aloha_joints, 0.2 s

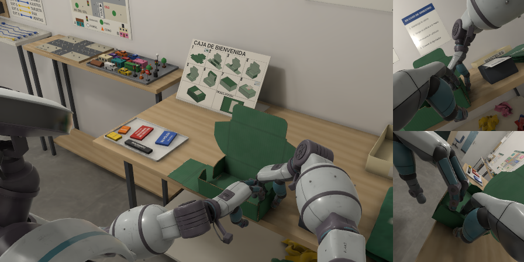R joints 100 42 -69 80 101 -68 -57, 825 -177 28, 7 -1 -100, 9 100 -1, 8, tips 21 45 152, 30 72 154, 5 74 154. L joints 62 8 -55 113 -27 -74 57, 727 -160 60, 60 -13 -79, -79 3 -61, 69, tips 21 -14 153, 30 -104 155, 6 -102 154. Torso joints 366. Base. Camera -97 -578 898, 68 51 -52, 60 -80 -1
[1.080, 0.148, -0.957, 1.974, -0.474, -1.298, 0.992, 0.58, 0.021, -0.014, 0.153, 0.030, -0.104, 0.155, 0.006, -0.102, 0.154, 1.744, 0.741, -1.203, 1.392, 1.761, -1.181, -1.002, 0.06, 0.021, 0.045, 0.152, 0.030, 0.072, 0.154, 0.005, 0.074, 0.154, 0.366, 0.000, 0.000, 0.000]

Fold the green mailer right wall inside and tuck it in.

[1.082, 0.144, -0.955, 1.952, -0.432, -1.317, 0.973, 0.46, 0.022, -0.014, 0.153, 0.030, -0.069, 0.150, 0.006, -0.102, 0.154, 1.743, 0.738, -1.203, 1.385, 1.763, -1.182, -1.006, 0.07, 0.021, 0.044, 0.152, 0.030, 0.072, 0.154, 0.005, 0.074, 0.154, 0.366, 0.000, 0.000, 0.000]
